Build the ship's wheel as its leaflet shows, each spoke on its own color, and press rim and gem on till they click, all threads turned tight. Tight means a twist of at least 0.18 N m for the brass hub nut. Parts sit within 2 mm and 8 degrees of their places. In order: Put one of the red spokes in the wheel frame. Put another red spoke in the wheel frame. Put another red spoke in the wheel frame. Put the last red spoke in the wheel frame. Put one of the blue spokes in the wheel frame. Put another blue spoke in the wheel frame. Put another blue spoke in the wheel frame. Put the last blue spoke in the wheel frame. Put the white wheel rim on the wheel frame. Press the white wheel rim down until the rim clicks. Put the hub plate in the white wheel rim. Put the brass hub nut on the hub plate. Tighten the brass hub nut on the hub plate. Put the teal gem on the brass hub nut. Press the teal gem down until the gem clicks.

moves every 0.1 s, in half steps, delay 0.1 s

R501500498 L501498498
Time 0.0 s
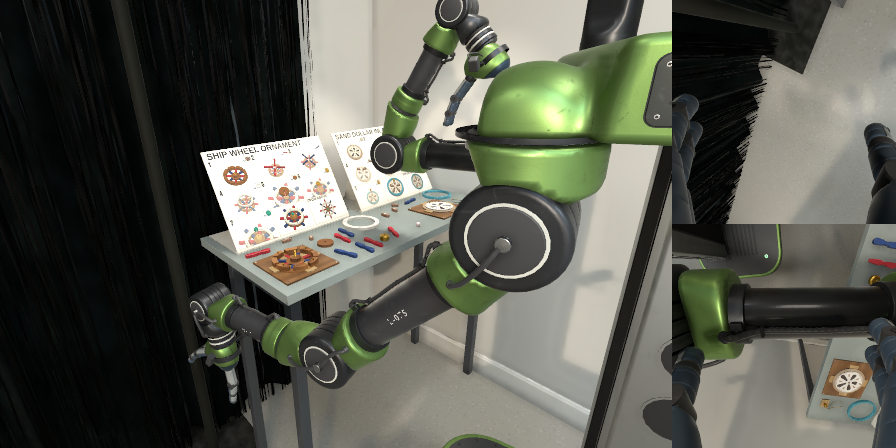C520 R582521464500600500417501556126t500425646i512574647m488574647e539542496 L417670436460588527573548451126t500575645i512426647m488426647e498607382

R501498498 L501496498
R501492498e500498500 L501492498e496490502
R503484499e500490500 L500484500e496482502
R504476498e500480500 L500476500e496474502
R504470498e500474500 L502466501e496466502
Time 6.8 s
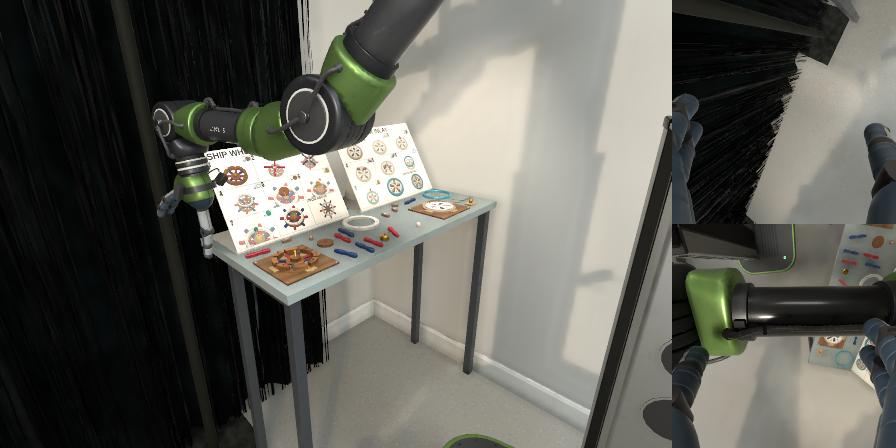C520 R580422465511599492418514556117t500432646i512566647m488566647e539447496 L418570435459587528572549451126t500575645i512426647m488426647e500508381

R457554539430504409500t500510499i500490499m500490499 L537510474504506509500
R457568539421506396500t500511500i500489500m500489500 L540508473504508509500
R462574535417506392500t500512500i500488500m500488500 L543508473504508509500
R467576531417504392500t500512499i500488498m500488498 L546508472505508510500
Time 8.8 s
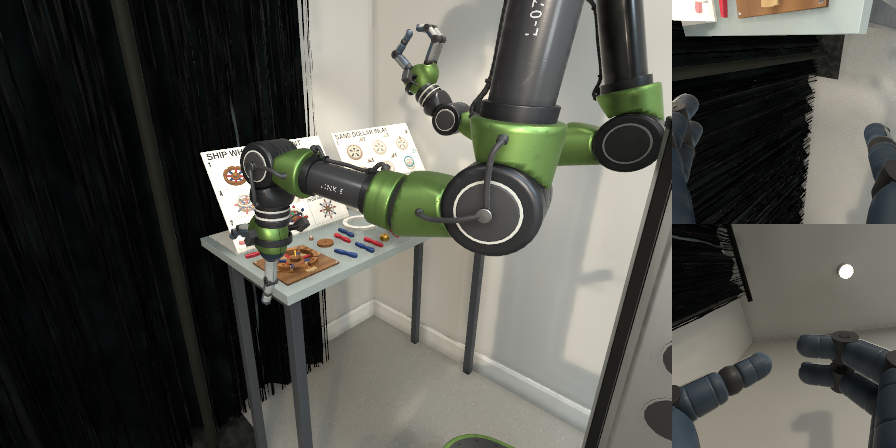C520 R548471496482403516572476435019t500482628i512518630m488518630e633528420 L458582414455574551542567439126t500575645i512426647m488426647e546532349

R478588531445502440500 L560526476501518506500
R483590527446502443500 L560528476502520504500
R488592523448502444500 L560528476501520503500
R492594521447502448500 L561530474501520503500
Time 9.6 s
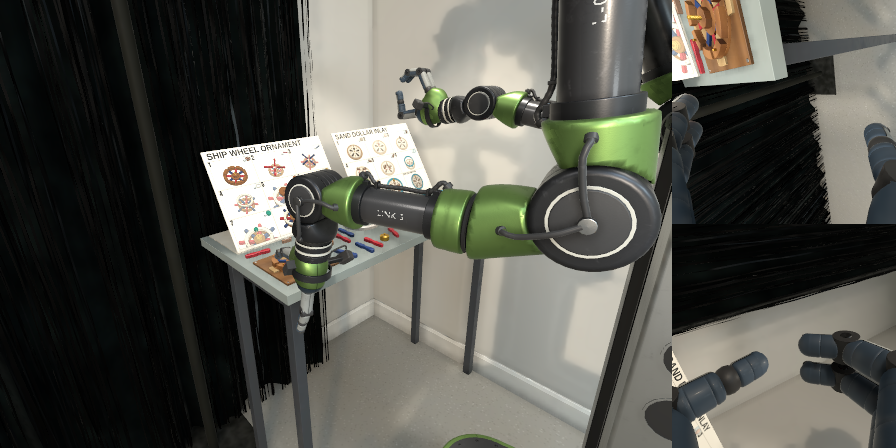C520 R543504506438457566536410476021t500480629i512519631m488519631e646520407 L478592406465571560523569432126t500575645i512426647m488426647e564531337

R515614507401514500500 L567542471501522503500
R513620499395518505500 L569544472501522503500
R508626486389522508500 L572546472501524503500
R506632475387526507500 L573546470499524502500
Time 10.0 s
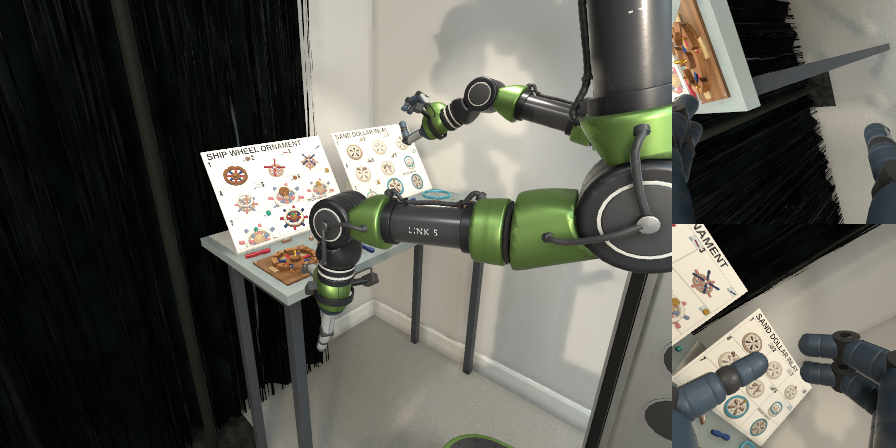C520 R545524508444501583537411526021t500480629i512519631m488519631e645521407 L490599402472571565513570430126t500575645i512426647m488426647e572529332

R501634461386528505500 L577548468499524502500
R498634450387530500500 L578550466499524502500
R494630442389532492500 L582552464499524502500
R491624438394530485500 L585552461499526502500
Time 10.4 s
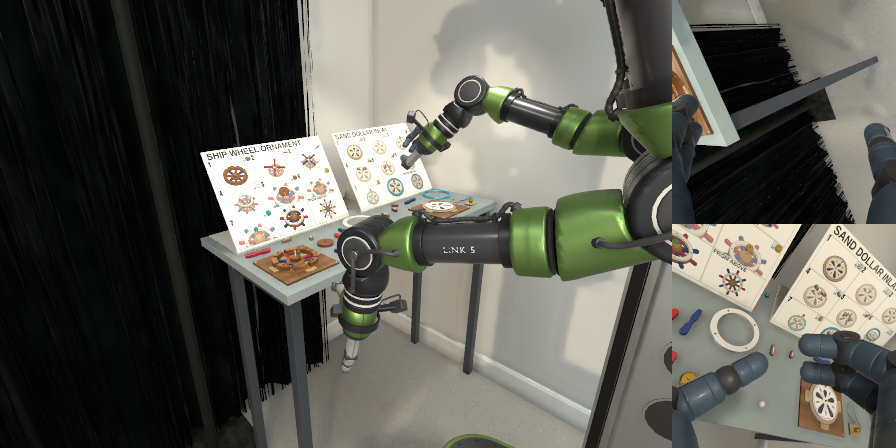C520 R546548501457552574548444568021t500480629i512519631m488519631e639524412 L503607397480571568502570428126t500575645i512426647m488426647e580526327

R489616442399528480500 L589552459499526502500
R488608448407524475500 L592554458499526502500
R484598462416520469500 L595556453499526502500
R483588475428514464500 L599556451500526500500
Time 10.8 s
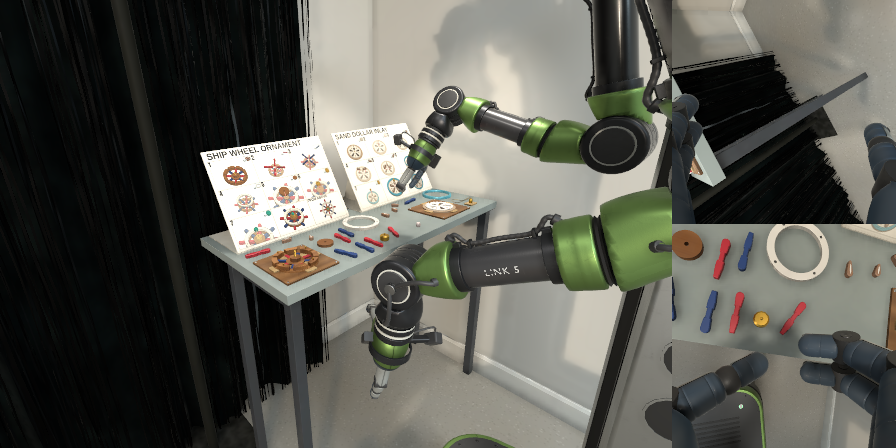C520 R544569490475589538556481581021t500480629i512519631m488519631e629529421 L518616390490571570491569428126t500575645i512426647m488426647e587522323

R482576491441508466500 L604556447498526499500
R483564504455502470500 L605554445497526501500
R485548512468500475500 L593546449497522501500
R488534511480498483500 L575534459499518502500
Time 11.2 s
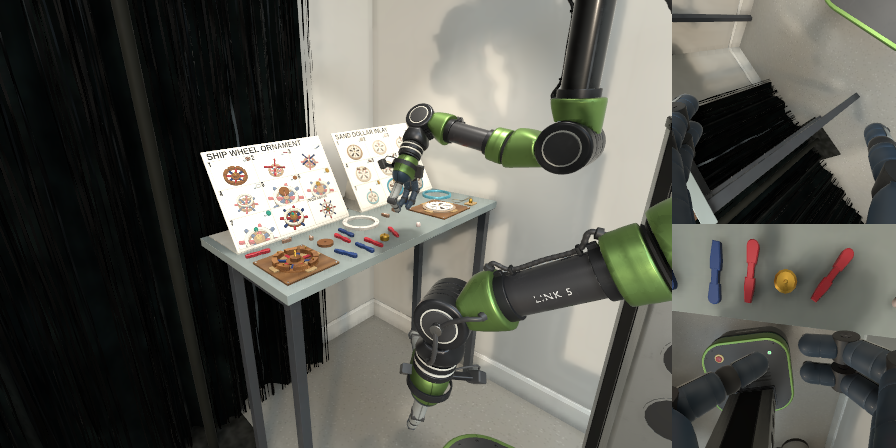C520 R542582488494600507558498582021t500480629i512519631m488519631e616532435 L535625381501572570480568430126t500575645i512426647m488426647e593518319

R492520509489498491500 L546520475
L523510486500506500500
hold
L501500498
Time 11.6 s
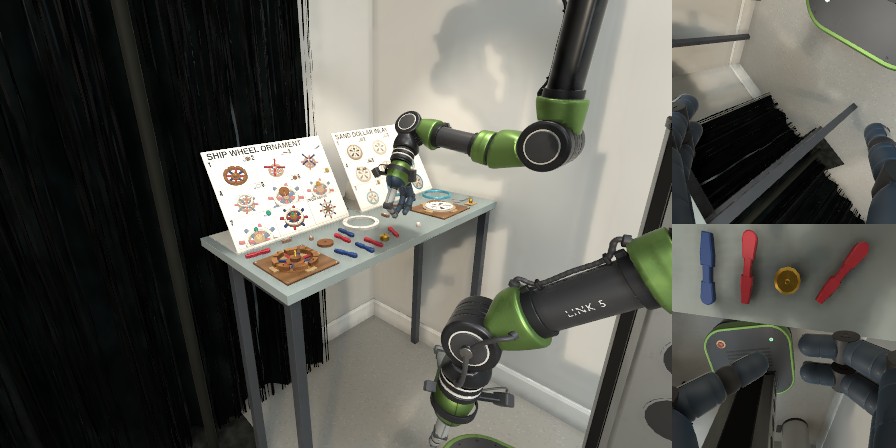C520 R541585490500600500557500582021t500480629i512519631m488519631e610532441 L543629377505572569475568431126t500575645i512426647m488426647e596516317

hold
hold
R501498498 B504501497
B514503487
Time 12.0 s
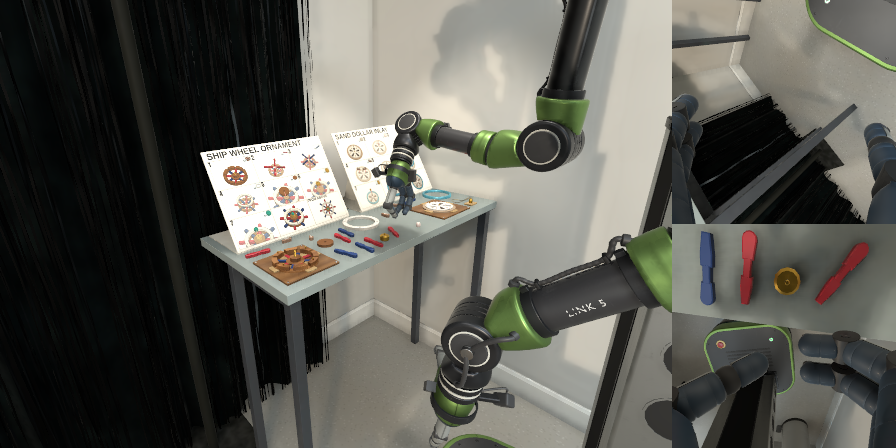C520 R541585490500600500557500582021t500480629i512519631m488519631e609532441 L543629377505572569475568431126t500575645i512426647m488426647e596516318

B528506473
B541508461
B549509453
B553510450
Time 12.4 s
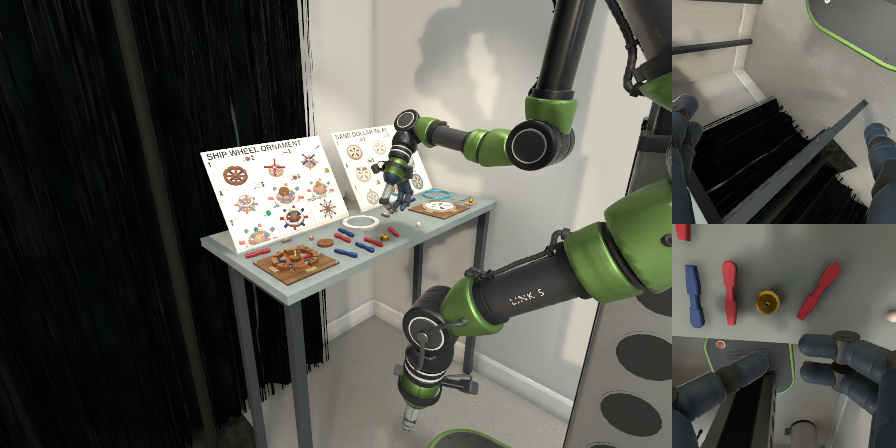C520 R539585499500600500564500577021t500480629i512519631m488519631e604532445 L531629387511572569469568434126t500575645i512426647m488426647e582516323

B551509452
B544508459
B532506469
B517504482
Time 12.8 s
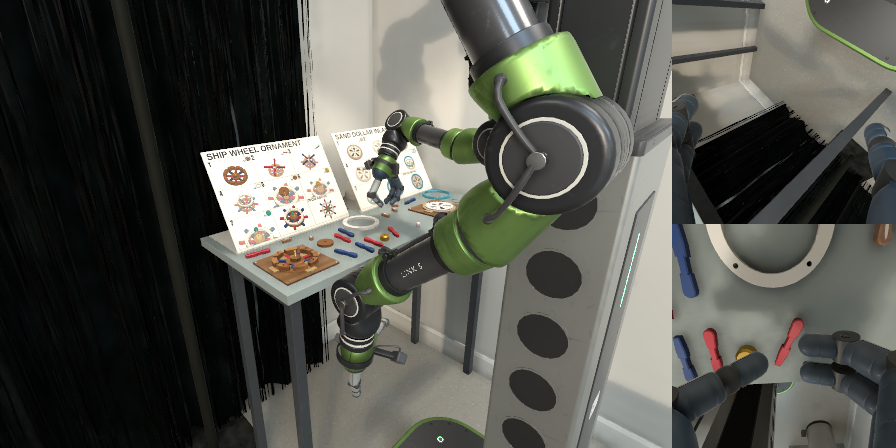C520 R535586516500600500574500568021t500480629i512519631m488519631e593532452 L512629406521572566461568438126t500575645i512426647m488426647e554516335

hold
hold
hold
hold
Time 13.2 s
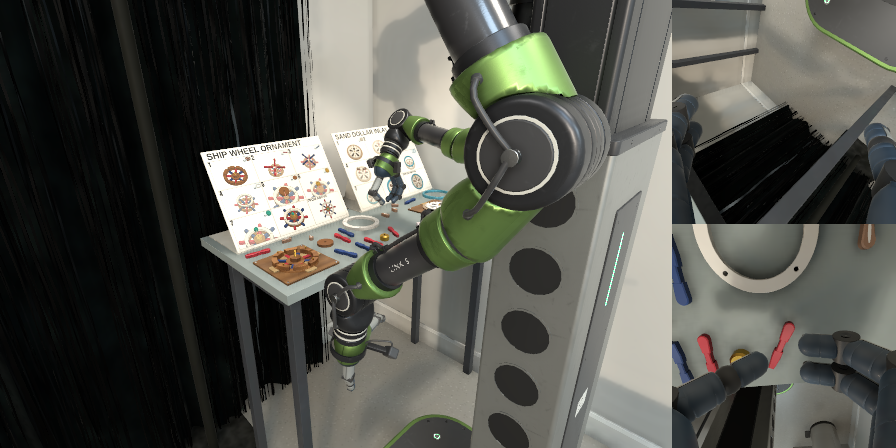C520 R537585517500600500575500566021t500480629i512519631m488519631e591532453 L511629407521572566459568439126t500575645i512426647m488426647e549516338

hold
hold
hold
hold
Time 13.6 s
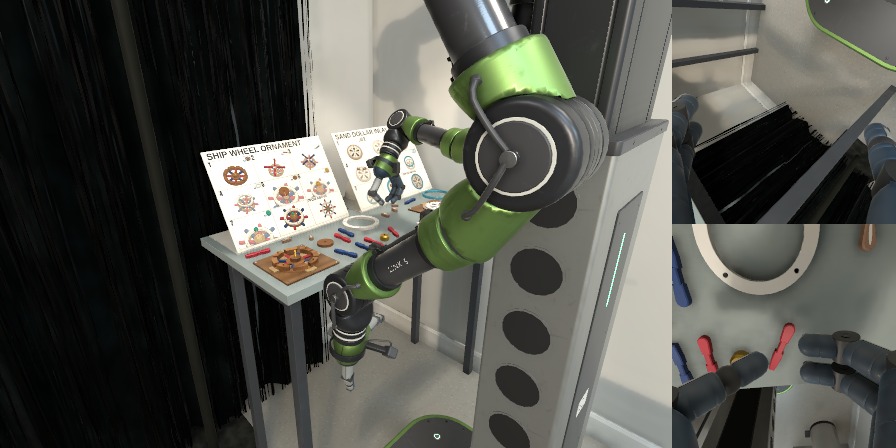C520 R536586518500600500575500566021t500480629i512519631m488519631e591532454 L510629408522572566459568439126t500575645i512426647m488426647e549516338

hold
E502502
E515517
E535540
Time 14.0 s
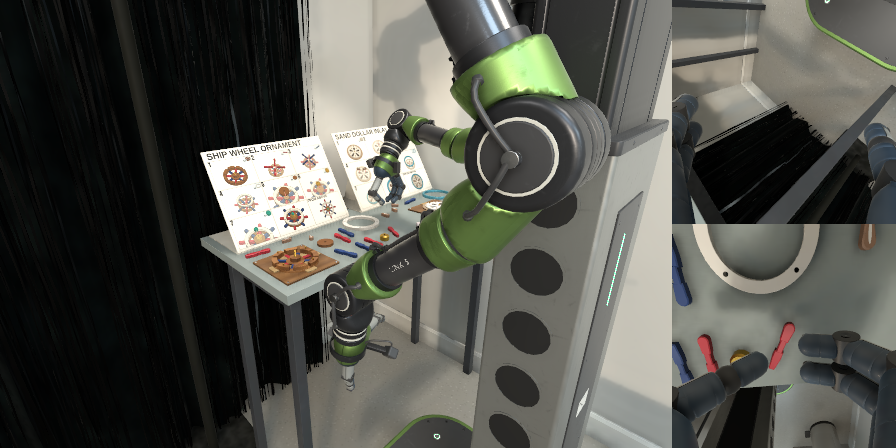C520 R536585517500600500575500566021t500480629i512519631m488519631e591532454 L511629408521572566459568439126t500575645i512426647m488426647e549516338

E550558
E549556
hold
hold
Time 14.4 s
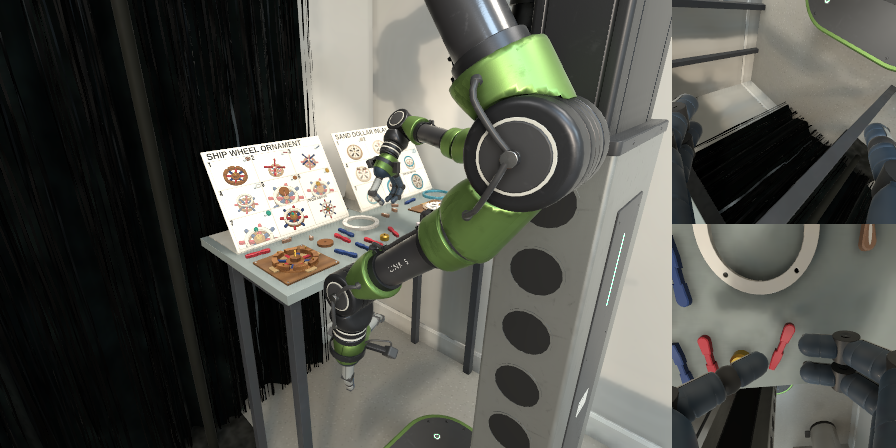C520 R536585517500600500575500566021t500480629i512519631m488519631e591532454 L511629408522572566459568439126t500575645i512426647m488426647e549516338

hold
hold
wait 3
R501506498
R503514499
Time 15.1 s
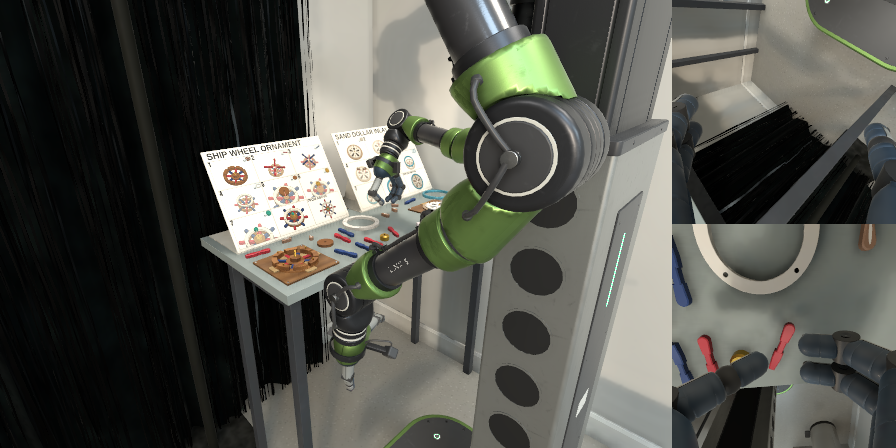C520 R536585517500600500575500566021t500480629i512519631m488519631e591532454 L511629408522572566459568439126t500575645i512426647m488426647e549516338

R504526500
R506534501
R506536501
R507534500500502500500
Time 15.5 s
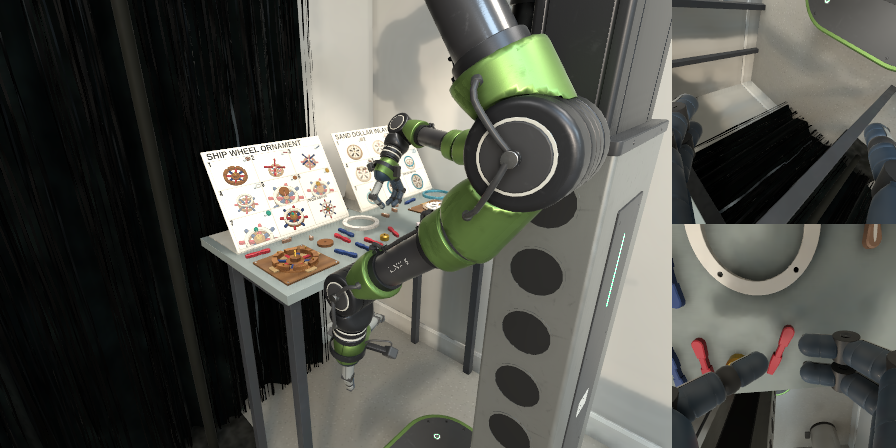C520 R536589518500600500575500566021t500480629i512519631m488519631e591532454 L511629408521572566459568439126t500575645i512426647m488426647e549516338

R504530500
R504528500
R503518499
hold
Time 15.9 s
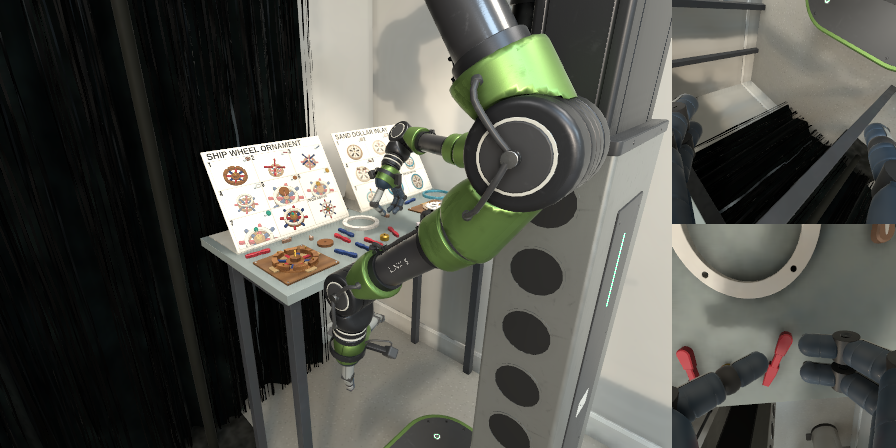C520 R537595518500600500576500565021t500480629i512519631m488519631e591532454 L511629408521572566459568439126t500575645i512426647m488426647e549516338

hold
hold
R504528493
R504554489
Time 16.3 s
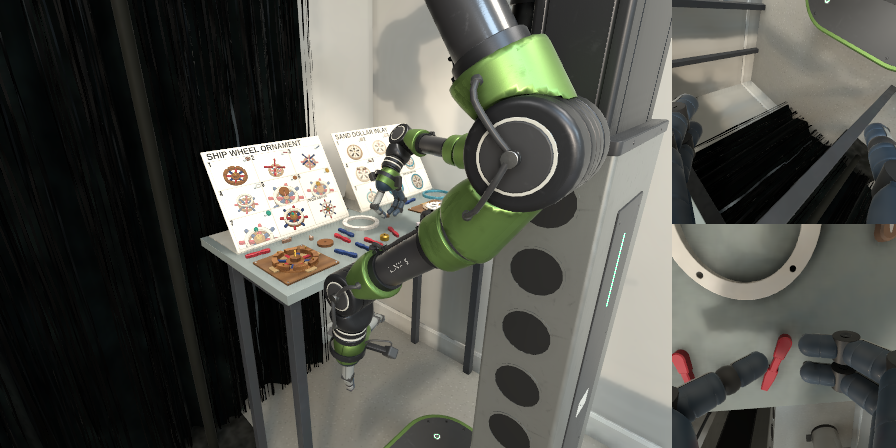C520 R537596518500600500576500565021t500480629i512519631m488519631e591532454 L511629408521572566459568439126t500575645i512426647m488426647e549516338

R504562489
R504550493
R501534498
R501522498
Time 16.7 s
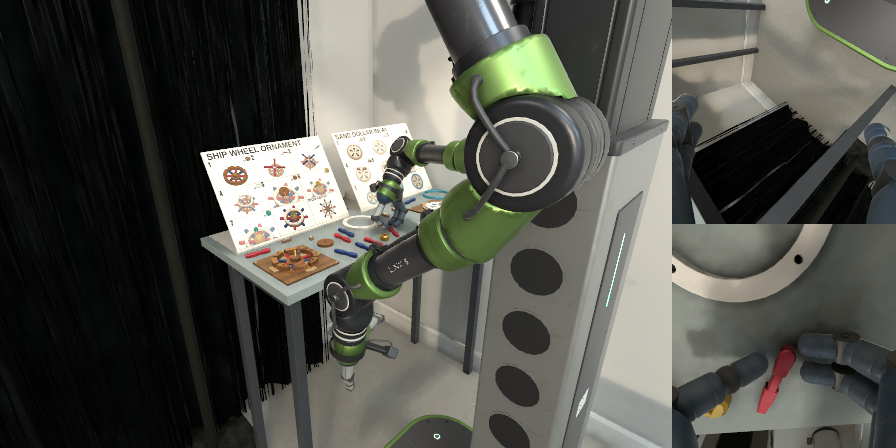C520 R538605516500600500576500565021t500480629i512519631m488519631e591532454 L511629408521572566459568439126t500575645i512426647m488426647e549516338

R500512500
hold
hold
Rt500499502
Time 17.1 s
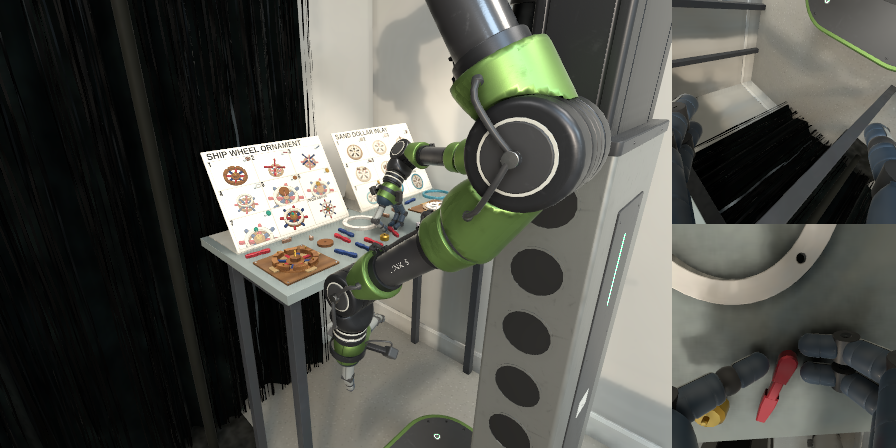C520 R538606516500600500576500565020t500481628i512519631m488519631e591532454 L511629407521572566459568439126t500575645i512426647m488426647e549516338

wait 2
Rt500503502i500495500m500495500
Rt500503501
Rt500504501i500495500m500495500
Rt500504501i500495500m500495500
Ri500495500m500495500
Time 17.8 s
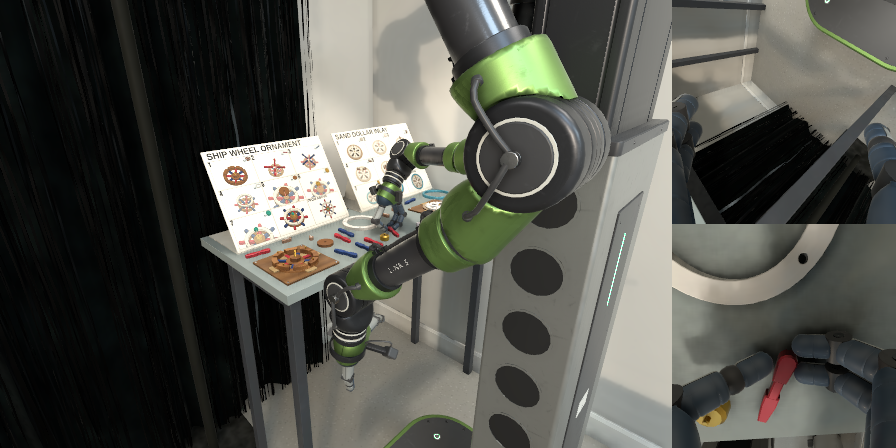C520 R538606516500600500576500565012t500484628i512514631m488514631e591532454 L511629407522572566459568439126t500575645i512426647m488426647e549516338

Rt500503501i500495500m500495500
Rt500498501i500495500m500501500
Ri500495500m500501500
Rt500500501i500500499m500499499
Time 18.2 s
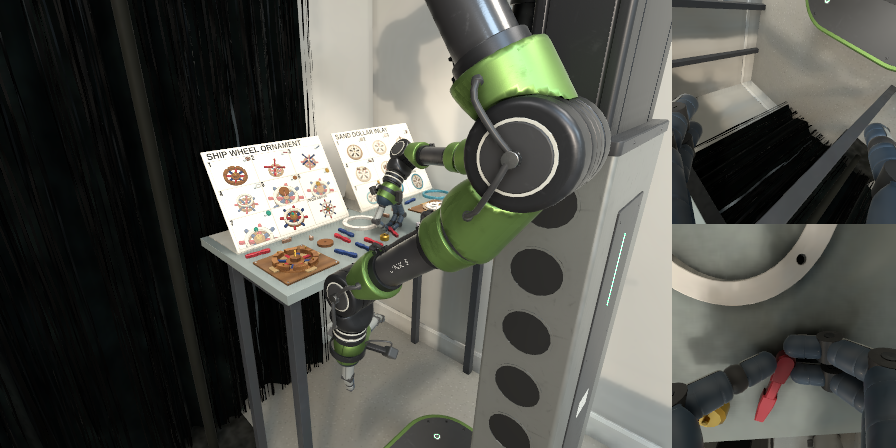C520 R538606516500600500576500565007t500486628i512508631m488511631e591532454 L511629407521572566459568439126t500575645i512426647m488426647e549516338

Rt500502500i500500499m500497499
hold
hold
R503496499
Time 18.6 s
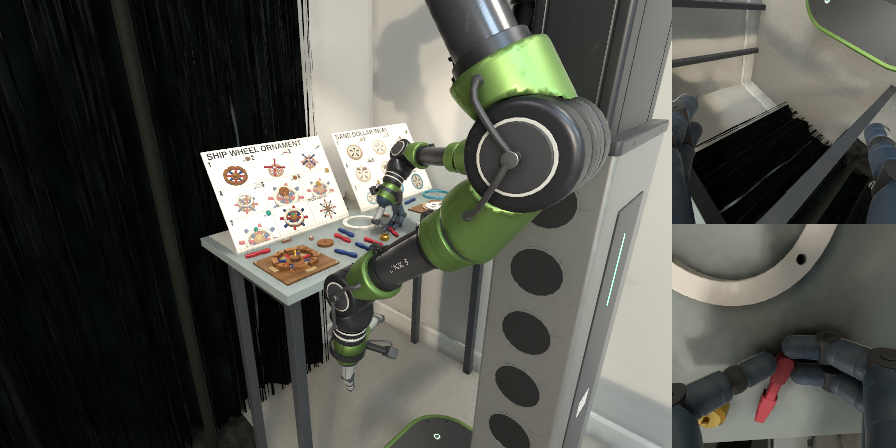C520 R538607516500600500576500565006t500486628i512507630m488511630e591532454 L511629407522572566459568439126t500575645i512426647m488426647e549516338

R503484499500498500500
R499468495500492500500
R491450488502482501500
R483436474507466504500t500502499m500497499
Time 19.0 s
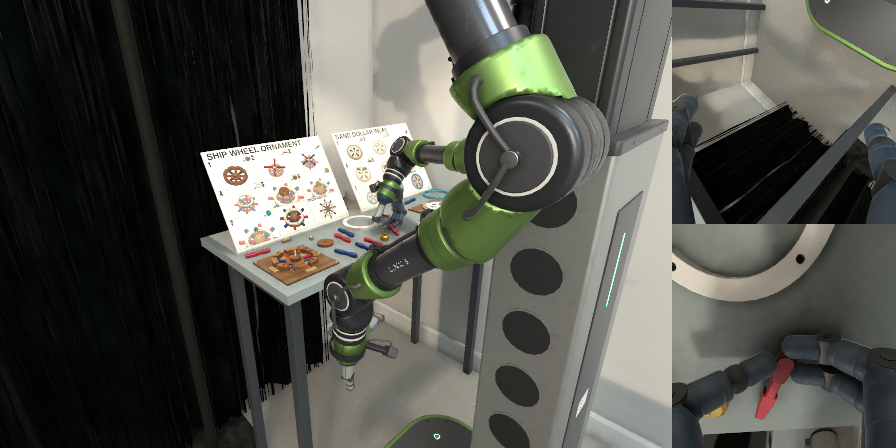C520 R538604516500600500574500567006t500486629i512507630m488511631e591532454 L511629408521572566459568439126t500575645i512426647m488426647e549516338

R476428462514450511500
R469440454520436514500
R465458449521426515500
R461478444522420513500
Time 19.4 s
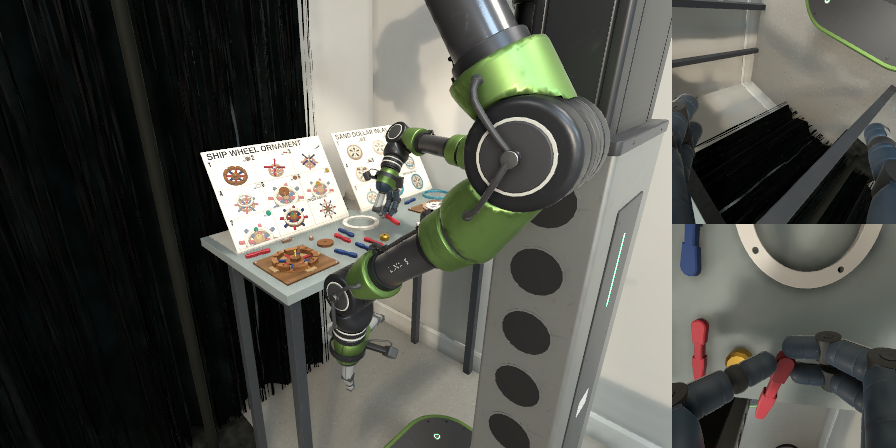C520 R534593510493599508552497586006t500486628i512508630m488511631e593532450 L511629408522572566459568439126t500575645i512426647m488426647e549516338

R459490443525418513500
R460498441526418511500
R460500441526418511500
R460500441525420508500
